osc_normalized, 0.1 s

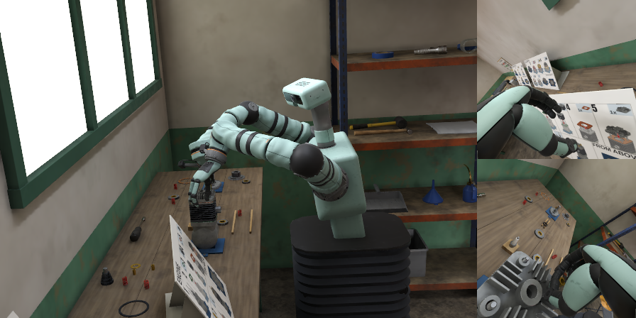R 481 -6 220, 0 0 -100, -12 -99 0, 0, tips 16 34 88, 17 42 90, 6 37 55. L 452 401 329, 8 2 -100, -49 -87 -6, 44, tips 13 -10 105, 18 -67 105, 4 -68 105. Base. Camera 224 1893 886, 7 -96 -28, -100 -5 -7

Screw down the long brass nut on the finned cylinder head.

[0.002, 0.003, 0.002, 0.004, -0.002, -0.326, 1.00, -0.005, -0.003, 0.009, -0.007, 0.003, 0.005, 0.000, 0.000, 0.000, -0.002, 0.000, 0.001, 0.000, 0.000, 0.000, -0.10, 0.000, 0.000, 0.000, 0.000, 0.000, 0.000, 0.000, 0.000, 0.000, 0.001, -0.001, -0.001]
